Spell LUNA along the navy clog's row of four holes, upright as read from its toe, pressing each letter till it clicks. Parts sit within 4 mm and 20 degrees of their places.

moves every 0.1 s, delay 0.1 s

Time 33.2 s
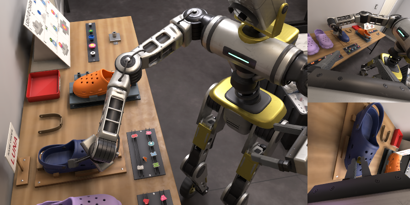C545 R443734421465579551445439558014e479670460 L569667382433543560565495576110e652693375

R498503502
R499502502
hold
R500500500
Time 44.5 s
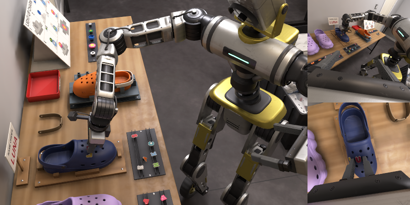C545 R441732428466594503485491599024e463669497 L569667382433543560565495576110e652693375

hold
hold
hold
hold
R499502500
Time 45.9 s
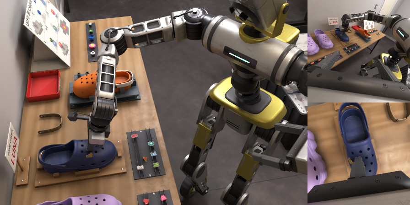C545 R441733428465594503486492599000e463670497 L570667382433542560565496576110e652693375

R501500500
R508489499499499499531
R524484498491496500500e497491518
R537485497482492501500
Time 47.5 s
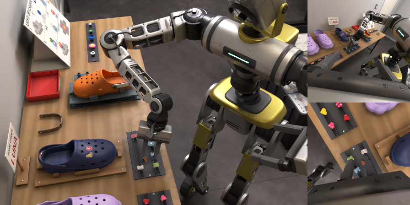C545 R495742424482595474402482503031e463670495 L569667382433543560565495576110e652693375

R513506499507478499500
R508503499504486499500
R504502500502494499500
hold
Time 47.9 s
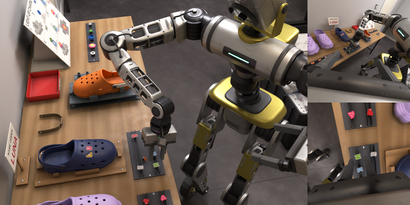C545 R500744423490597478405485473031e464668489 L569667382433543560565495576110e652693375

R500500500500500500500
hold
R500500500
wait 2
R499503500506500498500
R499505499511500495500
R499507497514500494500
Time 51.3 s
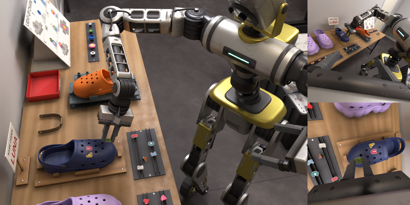C545 R451728434468592478408465485021e462657514 L569667382433543560565495576110e652693375

R467500508506504499500
R480500505504503498500
R491500502
R498500500501500500500
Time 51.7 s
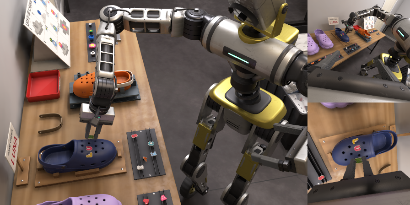C545 R441728436469594486406468487021e462657514 L569667382433543560565495576110e652693375

hold
R500500500
hold
R500500500
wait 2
R499504498
R498508496
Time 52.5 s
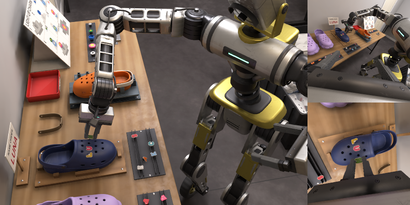C545 R441728436469594486407467486021e461657513 L569667382433543560565495576110e652693375

R497510496
R497508497
R498506498
R499505499e499497497
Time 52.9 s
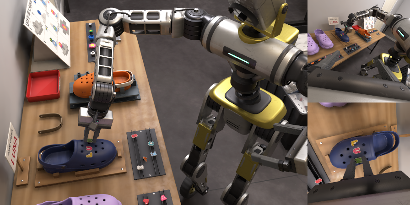C545 R440732435469594486407467486021e461658511 L569667382433543560565495576110e652693375

R499504500e500497496
R499502499e500499498
Re500501499
hold
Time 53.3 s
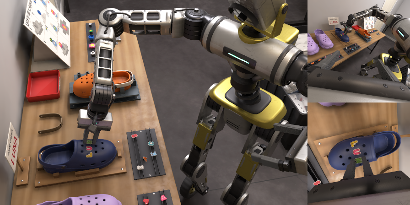C545 R440733434469594486407467486021e461658510 L569667382433543560565495576110e652693375

hold
R499502500500500500490
R498505500
R498506499
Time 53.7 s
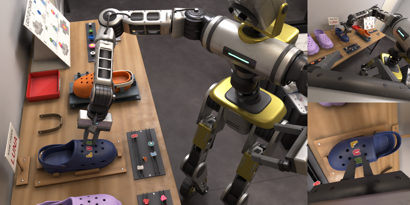C545 R440734434469594486407467486021e461658510 L569667382433543560565495576110e652693375

R497509499
R496511499
R496513499
hold
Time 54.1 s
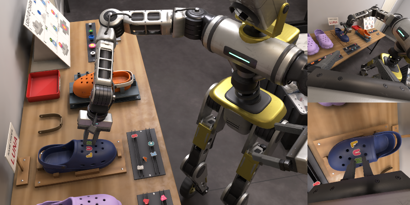C545 R440734434470594486406468486020e461658509 L570667382433543560565496576110e652693375

hold
hold
R497507500
R499502500501500501510
R500501500501500501508
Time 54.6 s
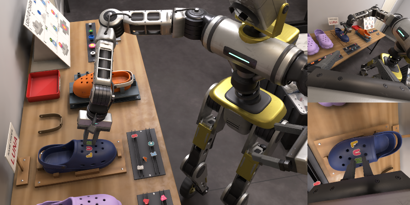C545 R440734434470594486406468486020e461658510 L569667382433543560565496576110e652693375

hold
hold
R501500500
R505491502
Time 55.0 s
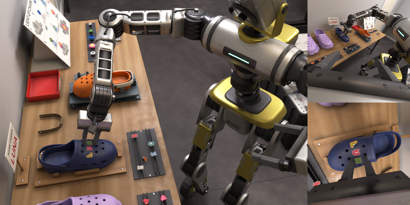C545 R440734434469594486406468486028e461658509 L569667382433543560565495576110e652693375

R512483503499501501500
R528484500497505507500
R542492497495510512500
R548501495493518513500
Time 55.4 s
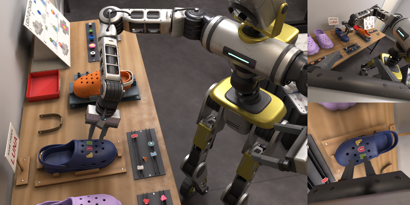C545 R448728434462592486408461492028e461657511 L569667382433543560565495576110e652693375

R546508495490525510500
R542513496488530506500
R538515496486533503500
R534517496483535502500e509525464
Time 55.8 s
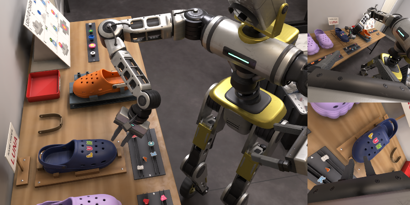C545 R469733432445583491421452538028e462665495 L569667382433543560565495576110e652693375

R530518497482536502500
R527517498480537502500e513526471
R526516498479537502500e513516470
R524515497479536503500e514503465
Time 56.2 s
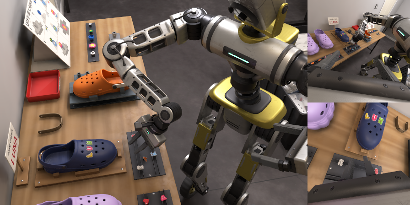C545 R482740431440580499456468584028e467675482 L569667382433543560565495576110e652693375

R522513497479535504500e515499465
R518511498481530504500e513505476
R514509499484524503500
R510506500489517502500
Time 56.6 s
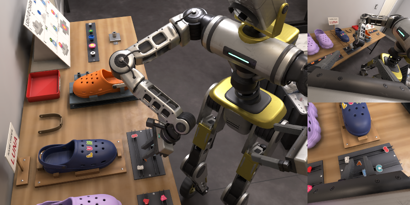C545 R490745430436577505499493600028e473677471 L569667382433543560565495576110e652693375

R506504500493511501500
R503502499496505501500
hold
R500500500500500500500
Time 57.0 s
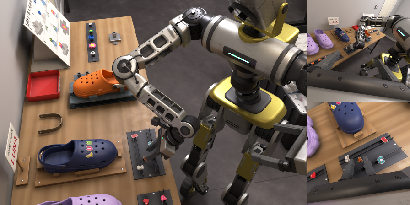C545 R492746430436576506509500600028e475680470 L569667382433543560565495576110e652693375

hold
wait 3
R497507501
R495513501500501500500
R495514501
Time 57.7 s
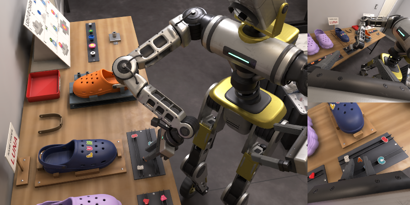C545 R491748430436576506510500600028e475680470 L569667382433543560565495576110e652693375

R496511500
R496510500
R497508500
R498505501
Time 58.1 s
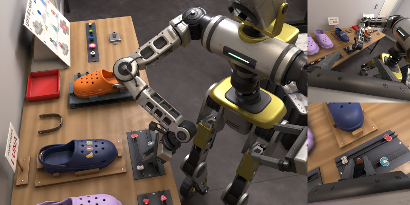C545 R489753430436576507510500599028e475683471 L569667382433543560565495576110e652693375

hold
hold
R500500500500500500486
hold
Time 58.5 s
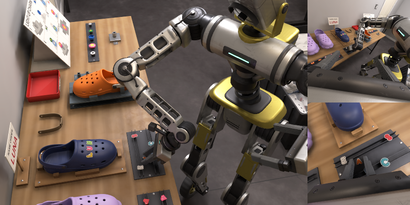C545 R489753430436576507510500599017e475683471 L569667382433543560565495576110e652693375

hold
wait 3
R501489500
R499478500
R493468501500499499500
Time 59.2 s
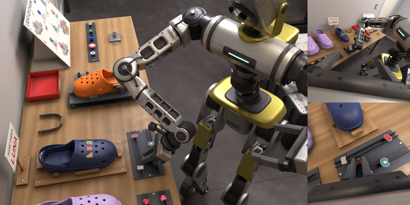C545 R489750430436576506510500599017e474681472 L569667382433543560565495576110e652693375

R484464504498498497500
R467466508496496493500
R454472512494494489500e472465562
R449478513490491485500e479468577
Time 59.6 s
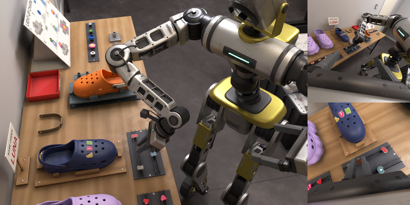C545 R479736433441581500506504600017e464668489 L569667382433543560565495576110e652693375

R450483512488489483500
R452489512486488482500
R455494512485487481500
R459499511484486482500
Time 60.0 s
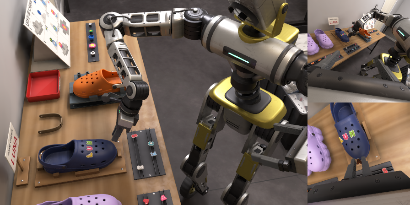C545 R460730437462590480494519598017e462662515 L569667382433543560565495576110e652693375

R463501509483486483500
R468502507483487486500
R474502505485489488500
R483502504489492492500
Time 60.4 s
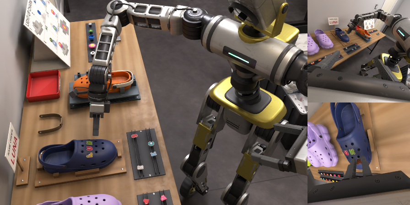C545 R442730442494587451483547587017e467662535 L569667382433543560565495576110e652693375

R489501502492495495500
hold
R499500500499499499500
hold
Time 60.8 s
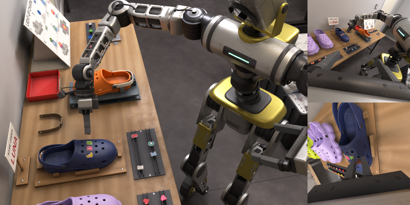C545 R438731443503582443482557580017e468663536 L569667382433543560565495576110e652693375

hold
hold
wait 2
R501504497499502501500
R501508494499503502500
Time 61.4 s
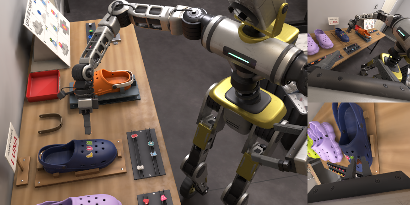C545 R438731443503582443482557580017e468663535 L569667382433543560565495576110e652693375

R501509494499503501500
R501507495500503501500
R500505496
R500504497500500500500
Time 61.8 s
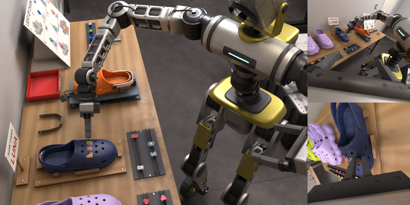C545 R439734440499582442484557581017e467664534 L569667382433543560565495576110e652693375

R499503498
R499502498
hold
R500502499
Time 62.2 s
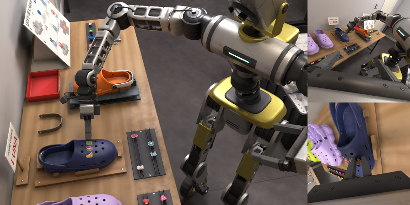C545 R438735440499582442484557581017e467664533 L569667382433543560565496576110e652693375

hold
hold
hold
R501502500
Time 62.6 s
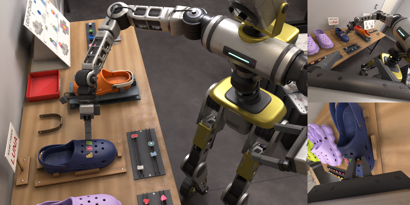C545 R438735440499582442484557581017e467665533 L569667382433543560565495576110e652693375

hold
R499500501
R498500500
R499499499
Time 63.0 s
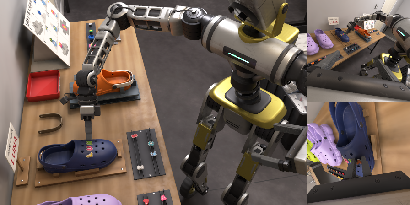C545 R438735440499582442484557581017e467665533 L569667382433543560565495576110e652693375

R500499499
R501499499
hold
R500501500
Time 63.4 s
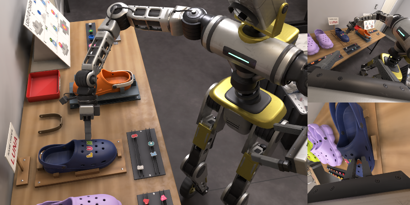C545 R438735439499582442484557581017e467664533 L569667382433543560565495576110e652693375

hold
hold
hold
hold
R500501500
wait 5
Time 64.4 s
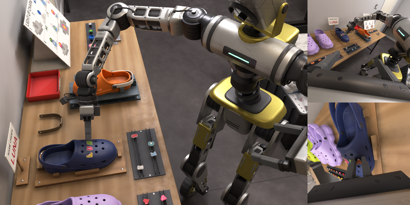C545 R438735440499581442484557580017e467665533 L569667382433543560565495576110e652693375

R500501500
hold
hold
R500501500500500500507
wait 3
R501499500500502503500
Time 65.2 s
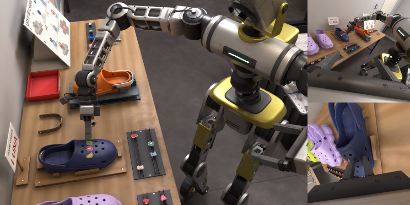C545 R438736440499581442484557581024e467665533 L569667382433543560565495576110e652693375

R502496503499506508500
R502495503498506509500
hold
R500499500
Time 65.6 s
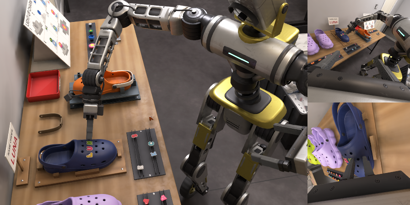C545 R439734441488580441484557581024e468663536 L569667382433543560565495576110e652693375

hold
hold
hold
hold
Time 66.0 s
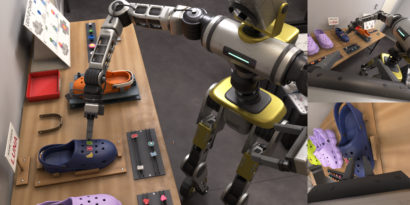C545 R439734441488580441484557581024e468663536 L569667382433543560565495576110e652693375

hold
hold
hold
hold
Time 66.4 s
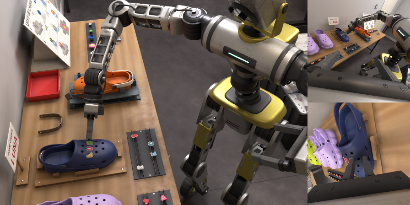C545 R439734441488580441484557581024e468663536 L569667382433543560565495576110e652693375

hold
hold
hold
hold
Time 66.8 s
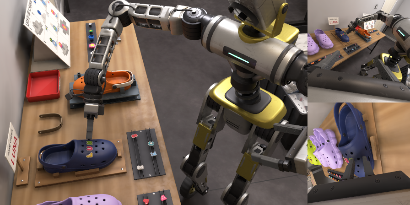C545 R439734441488580441484557581024e468663536 L569667382433543560565495576110e652693375

hold
hold
R500500500500500500476
hold
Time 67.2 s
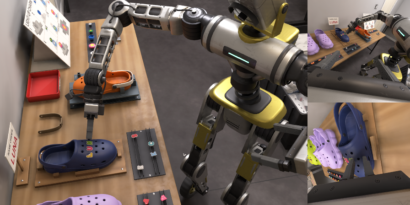C545 R439734441488580441484557581023e468663536 L569667382433543560565495576110e652693375

hold
hold
hold
R500502499
R500504497500500501500
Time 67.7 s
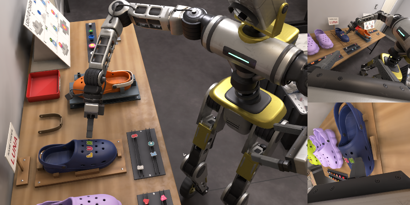C545 R439734441488580441484557581000e468663536 L569667382433543560565495576110e652693375

R500504498501495504500
R499501499502490507500
R499500500502488509500
R500499500502488509500
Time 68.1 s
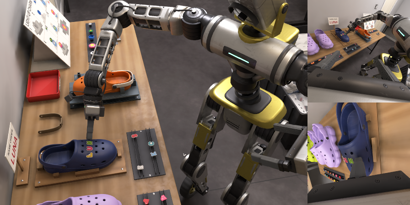C545 R439735440487580441470553579000e467664535 L569667382433543560565495576110e652693375

R501500500502488509500e499496499
R500500500502488509500
R500500500502487509500
R500500500502487509500
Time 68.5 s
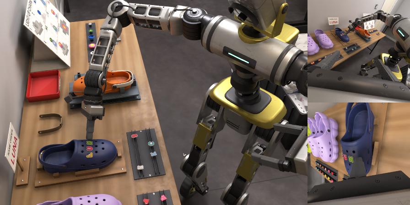C545 R439735440487580441449545573000e467663535 L569667382433543560565495576110e652693375

R500500500502488509500
R500500500502488509500
R500500500502488509500
R500500500502489508500
